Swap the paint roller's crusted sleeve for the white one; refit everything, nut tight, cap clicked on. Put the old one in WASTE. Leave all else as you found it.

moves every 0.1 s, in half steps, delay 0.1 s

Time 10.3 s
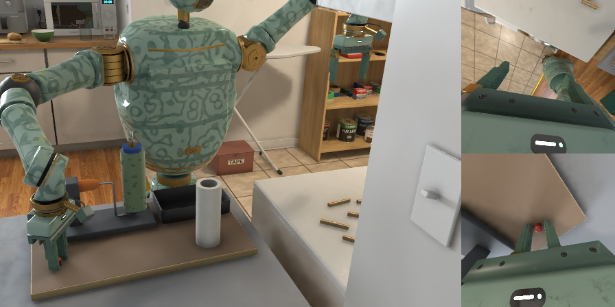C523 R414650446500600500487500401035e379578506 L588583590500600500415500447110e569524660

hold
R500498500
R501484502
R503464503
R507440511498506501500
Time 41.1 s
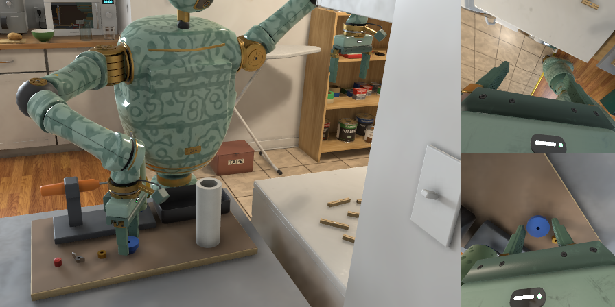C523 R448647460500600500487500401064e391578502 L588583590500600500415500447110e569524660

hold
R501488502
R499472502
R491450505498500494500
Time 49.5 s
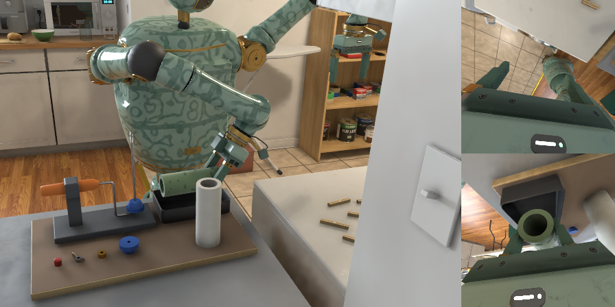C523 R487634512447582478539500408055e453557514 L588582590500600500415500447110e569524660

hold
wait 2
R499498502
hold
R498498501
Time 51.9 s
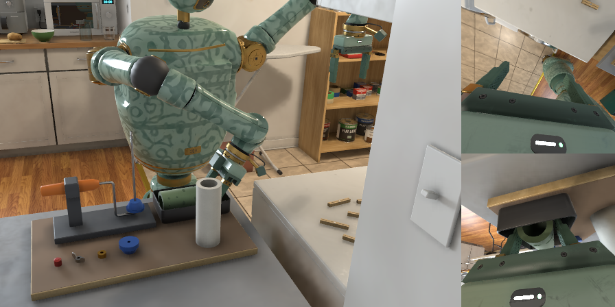C523 R486646512447582478539500408063e454565514 L588582590500600500415500447110e569524660

R500480500
R501464502
R499458502
R498458501
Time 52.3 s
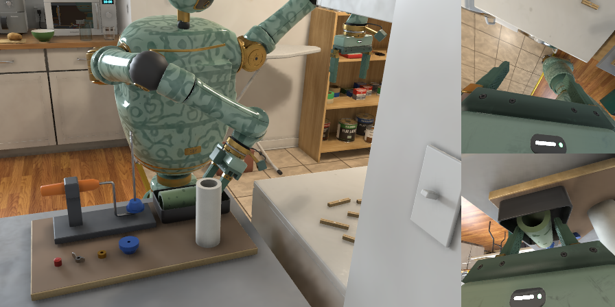C523 R487641512447582478539500408063e454562514 L588582590500600500415500447110e569524660

R499458498
R500460500
R499464502499506498500
R500466500498512494500
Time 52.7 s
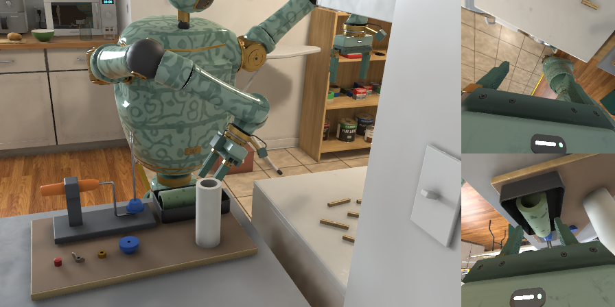C523 R487632512447582478538500408063e452555515 L588582590500600500415500447110e569524660

R500456500497518490500
R501442504496524486527
R501432504495528483500e466472491
R501428504495528483500
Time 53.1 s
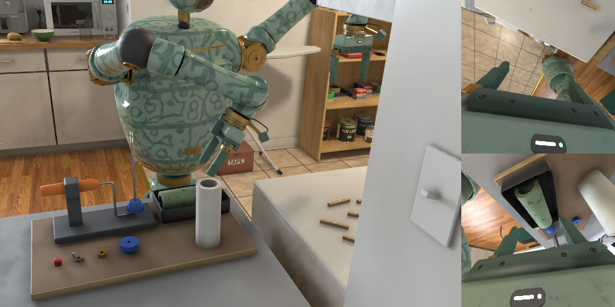C523 R487621513452586483523494403090e448550514 L588582590500600500415500447110e569524660

R502428501493528483500
R504428501493530483500
R502430501495530483500
R501434498495528481500
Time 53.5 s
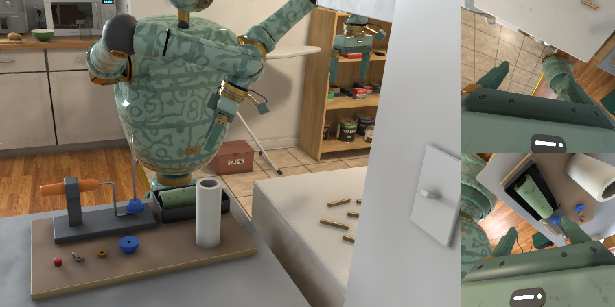C523 R488605513461592489500488401090e440542513 L588583590500600500415500447110e570524660

R502442493495528481500
R503450487495530483500
R504464478495530483500
R505476474495528483500
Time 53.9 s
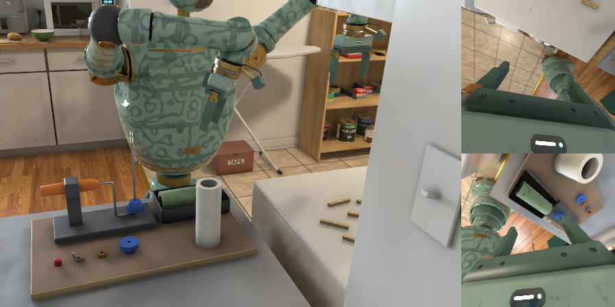C523 R488593511473596493475486404090e432537513 L588582590500600500415500447110e569524660

R503486466493528483500
R503496460493530483500
R504508453495530481500
R504520445495528481500
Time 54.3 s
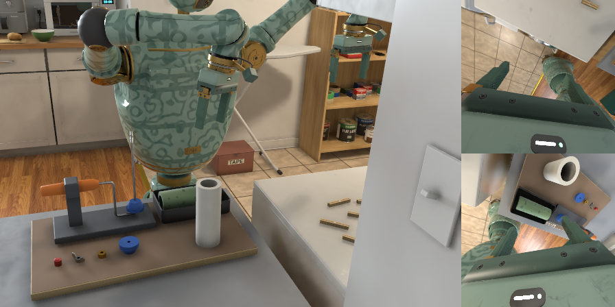C523 R489590502484599494452487413090e427539510 L588582590500600500415500447110e569524660

R504528439495528481500
R505534436495528483500
R505536434493528483500
R503534437493528481500
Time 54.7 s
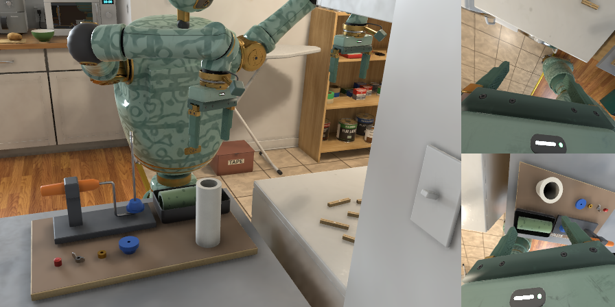C523 R490597488497600492433492426090e422546506 L588582590500600500415500447110e570524660

R504532439493528481500
R503530443493526483500
R503524458496518486500
R501516473498512492500
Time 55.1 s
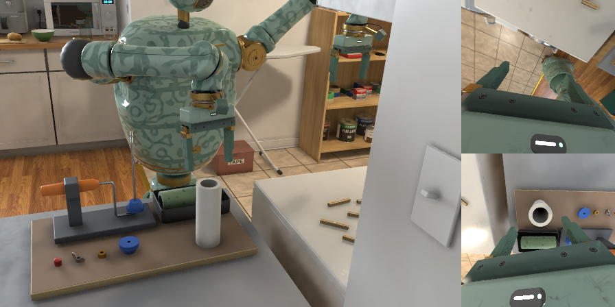C523 R491604475507599487419498442090e419554503 L588582590500600500415500447110e570524660

R500506485497506497500
R501500496498502499500
hold
hold
hold
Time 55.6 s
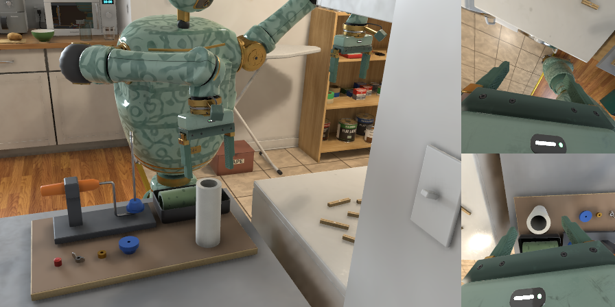C523 R491606472509599485416500445090e418557502 L588582590500600500415500447110e569524660

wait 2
R495510505
R494526510
R497542505
R500550500501500498500
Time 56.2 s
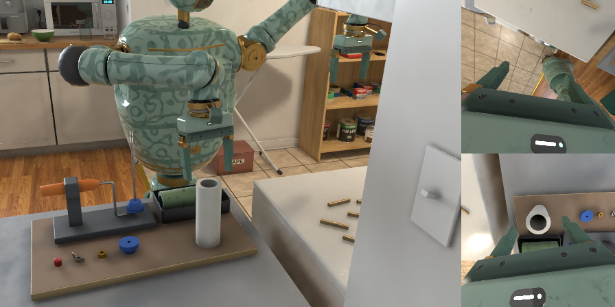C523 R491609473509598485416499445090e417558502 L588582590500600500415500447110e570524660

R501544498
R501532498500500500500
R500516500
hold
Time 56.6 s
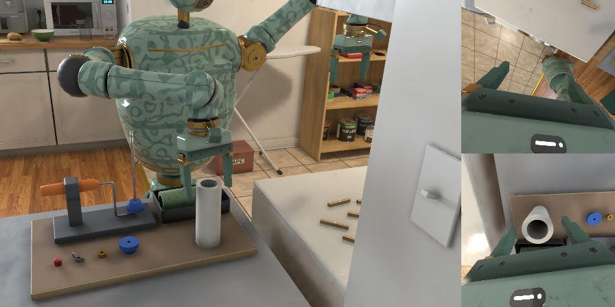C523 R491619473510599486416500446090e417564501 L588582590500600500415500447110e569524660

hold
R500498500500500500460
R500498500500500500460
R500498500500500500463
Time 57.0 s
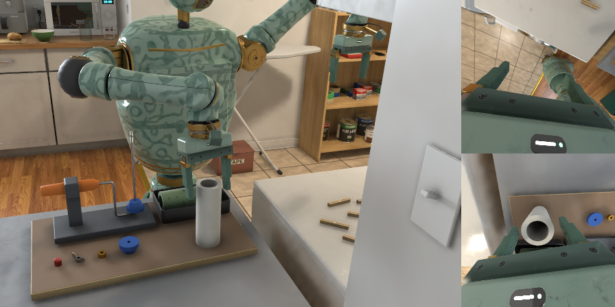C523 R491619473509599486416500445066e417564501 L588582590500600500415500447110e569524660

hold
hold
R499500502
hold
hold
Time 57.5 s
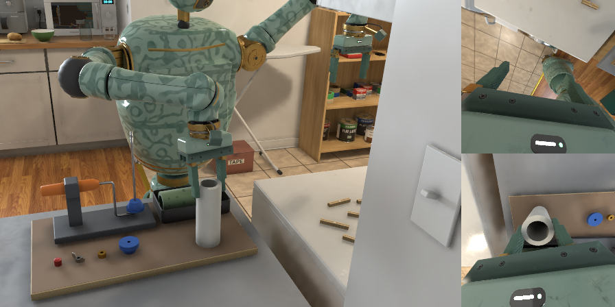C523 R491619473509599486416500446054e417564500 L588582590500600500415500447110e569524660

hold
R498480501
R496458501
R486434508
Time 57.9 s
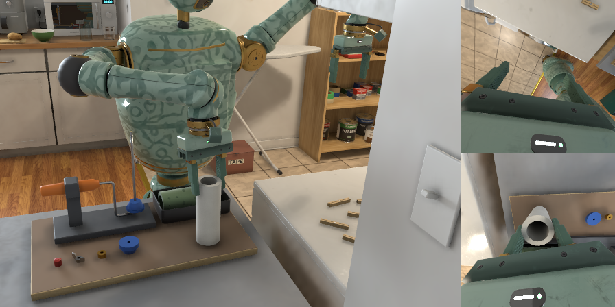C523 R491616472510599486416500445054e417563501 L588583590500600500415500447110e570524660

R471416516
R460408521
R452408521
R451406524
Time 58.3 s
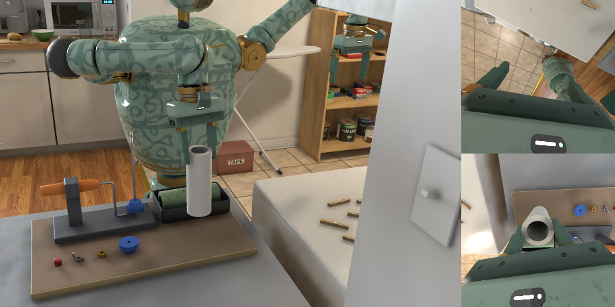C523 R484598476510598485416500445054e411554502 L588582590500600500415500447110e570524660

R451406524
R451406524
R449406524
R445408527
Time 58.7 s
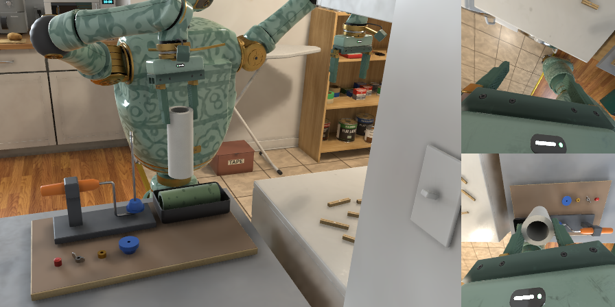C523 R473578481510598486416501445054e402543507 L588582590500600500415500447110e570524660

R441414528
R432426533
R421438538501502502500
R414456542
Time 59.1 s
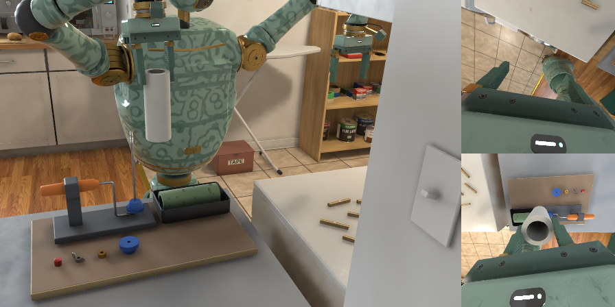C523 R459560488510598486416501445054e392535513 L588583590500600500415500447110e570524660

R416474542501500502500
R434488532
R454496523
R476498511
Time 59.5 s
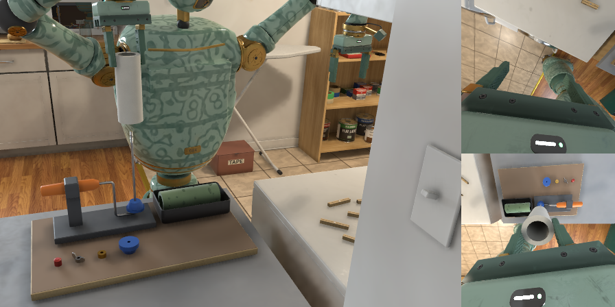C523 R444555497510598485416500445054e378534519 L588582590500600500415500447110e570524660

hold
hold
hold
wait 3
R509506487
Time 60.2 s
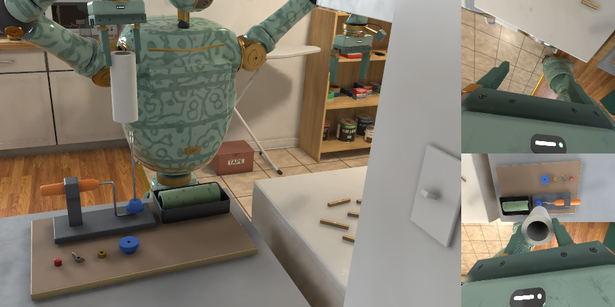C523 R442555497509599486416500446054e375535520 L588582590500600500415500447110e569524660

R518518474
R520548474
R516576481
R508592490
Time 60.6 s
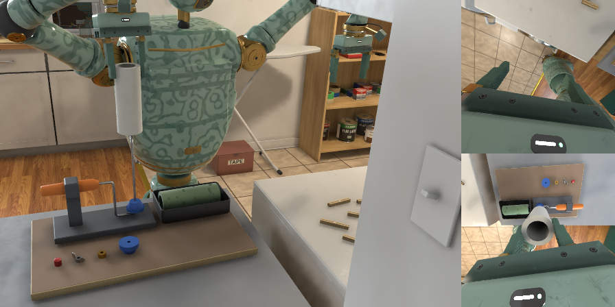C523 R446563492509599486416500446054e377537518 L588583590500600500415500447110e569524660

R499602498
R499606502
R499604502
R501596502
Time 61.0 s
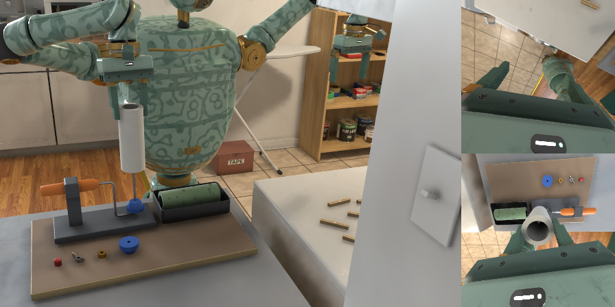C523 R446586492509599485416500446054e374549513 L588582590500600500415500447110e569524660

R499586502
R499568502
R498552501
R500540500
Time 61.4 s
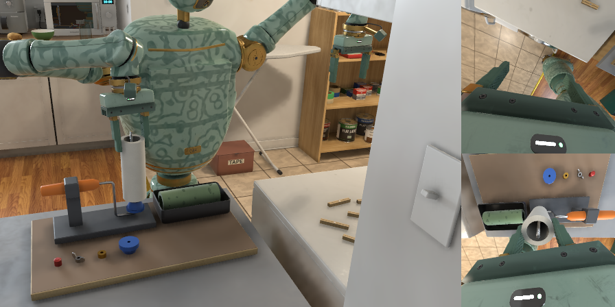C523 R446604492509599485416500446054e371558512 L588582590500600500415500447110e569524660

R501532502
R499518502
hold
R500504500502500499500
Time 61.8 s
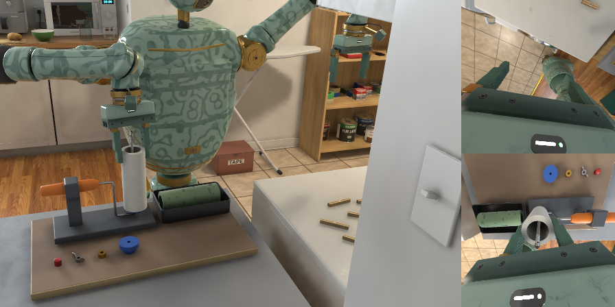C523 R446609492509598485416500446054e371561512 L588582590500600500415500447110e569524660

hold
R501504502500500500526
hold
hold
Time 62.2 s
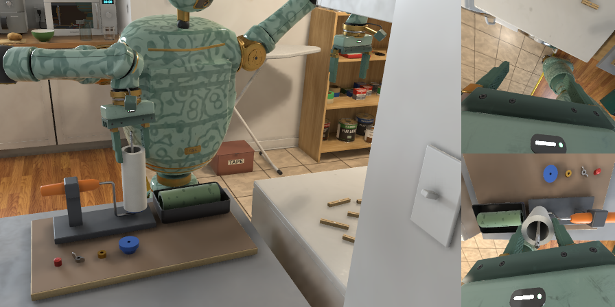C523 R446609492509598485416499446054e371561512 L588582590500600500415500447110e570524660

R500504500
hold
hold
R499494502
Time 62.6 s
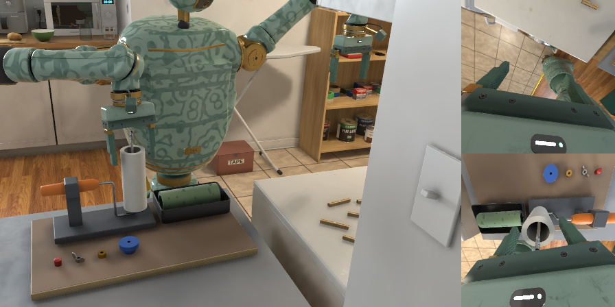C523 R446610492509598485416500446080e371562512 L588582590500600500415500447110e569524660

R498474501
R500452500
R500430500
R500418500
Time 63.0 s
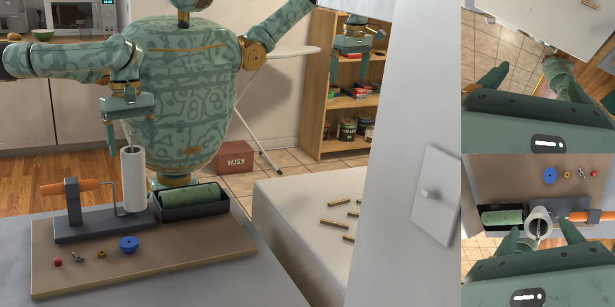C523 R446603492509598485416500446080e371560512 L588582590500600500415500447110e569524660

R501426502
R501444498500498500500
R501468481501494502500
R502490462501488502500
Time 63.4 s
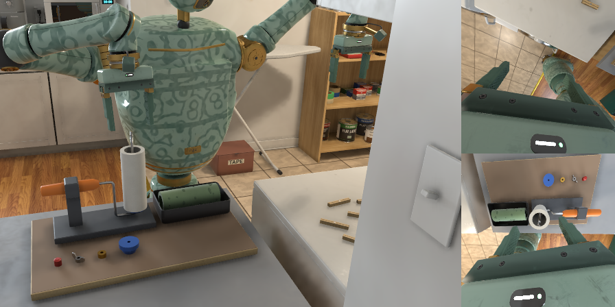C523 R446588491510598486417500445080e373553513 L588582590500600500415500447110e569524660

R505500436503480503500
R508504415504474505486e534484489
R508514409502468506500
R507526413502466506500
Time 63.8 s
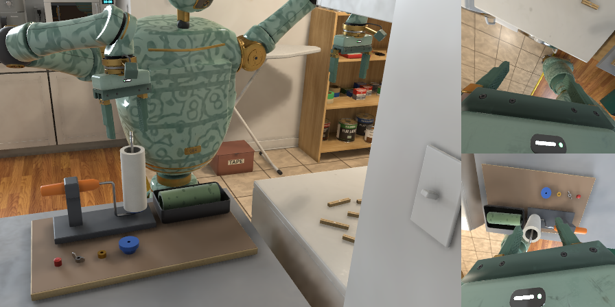C523 R447588475509599490427499431066e378551511 L588582590500600500415500447110e569524660

R506544430502464506500
R504564447502464506500
R502582468502464506500
R500596484502466506500
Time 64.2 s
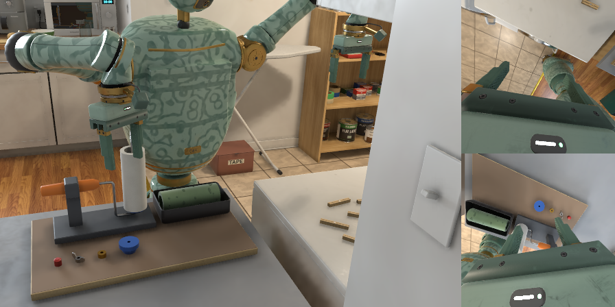C523 R448600461506600495449499414066e387552507 L588582590500600500415500447110e569524660

R498604494504466505500
R498606501504466505500
R499602502502468506500
R499594502501472504500
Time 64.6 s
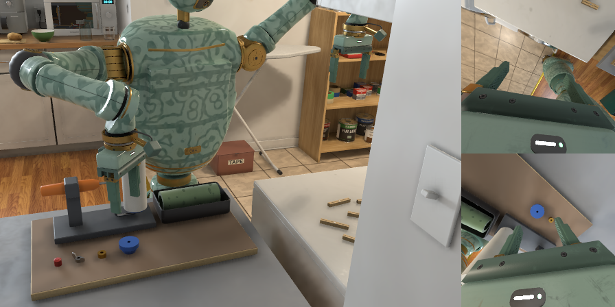C523 R448623460502600499473499404066e389562504 L588582590500600500415500447110e569524660

R499572502503478503500
R499548502502486501500
R501524502500494500500
hold
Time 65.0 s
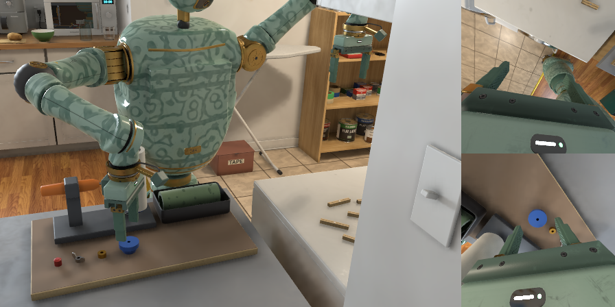C523 R448638460500600501487501401066e391569502 L588582590500600500415500447110e569524660

hold
hold
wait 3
R498516501
R499534502
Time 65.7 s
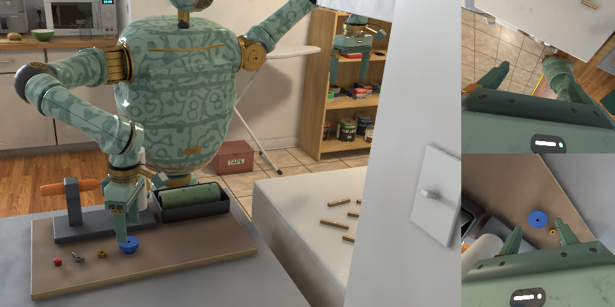C523 R448638460500600500487500401066e391569502 L588582590500600500415500447110e569524660

R499540502500498500500
R501534502
R500520500
hold
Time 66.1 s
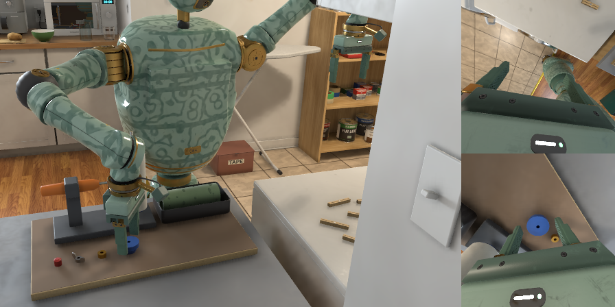C523 R448646460500600500488500401066e392573502 L588582590500600500415500447110e569524660

hold
R501498502500500500467
hold
hold
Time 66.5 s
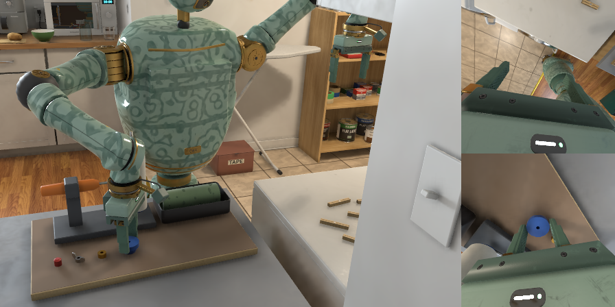C523 R448647460500600500488500401043e392573502 L588582590500600500415500447110e569524660

hold
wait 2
R498480501
R498458501
R498434507
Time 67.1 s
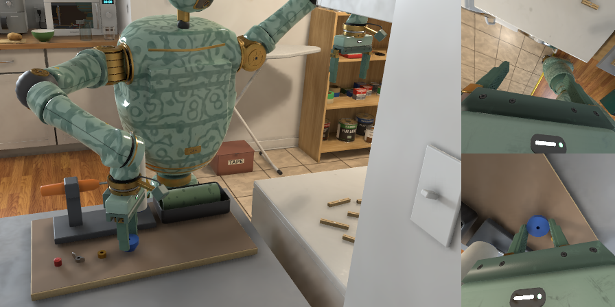C523 R448644460500600500488500401043e392573502 L588582590500600500415500447110e569524660

R497414511
R496400516
R495396520
R496396522501500502500
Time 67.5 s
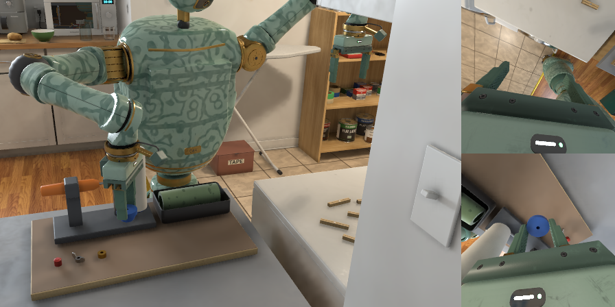C523 R448624463501600500488500401043e389564503 L588582590500600500415500447110e569524660

R496396522
R493398529
R492402539
R490410553
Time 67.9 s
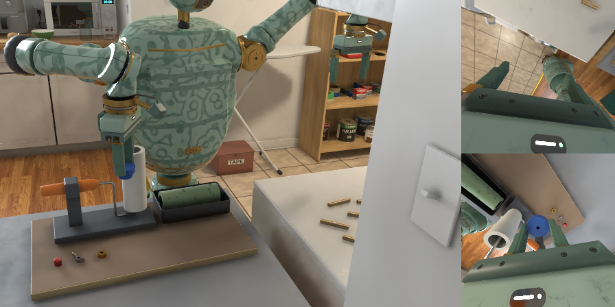C523 R447602469500600500488500401043e386554506 L588582590500600500415500447110e569524660

R487420566
R484436577501502502500
R484452579
R487470566
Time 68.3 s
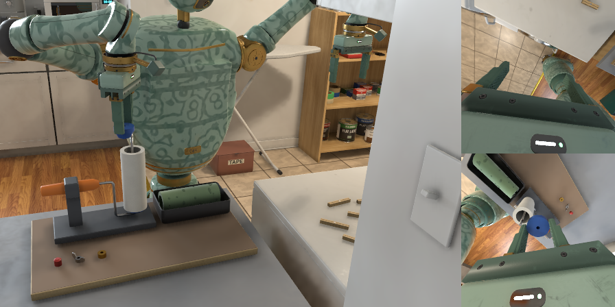C523 R444586484500600499488499401043e380546511 L588582590500600500415500447110e569524660

R490482546
R496492524e492492508
hold
R501500502
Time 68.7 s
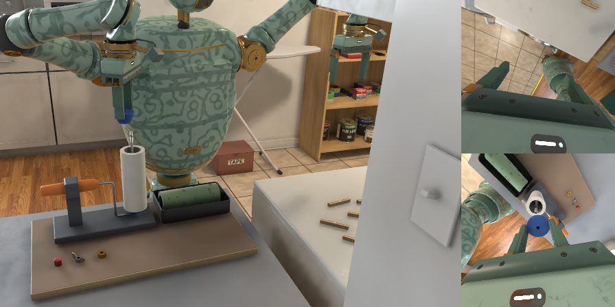C523 R442582492500600500487500401043e376545514 L588582590500600500415500447110e569524660

hold
hold
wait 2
R510506499
R519514501499500498500
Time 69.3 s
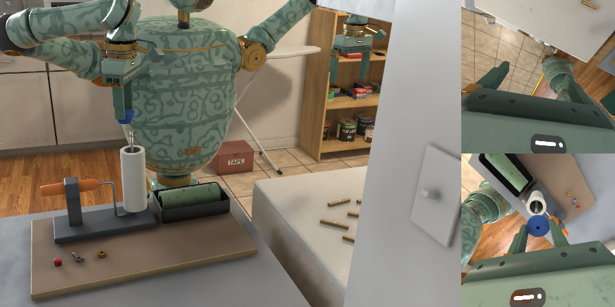C523 R443582492500600500487500401043e377544514 L588582590500600500415500447110e569524660

R515516500
R508512500
R502512501
R501512502
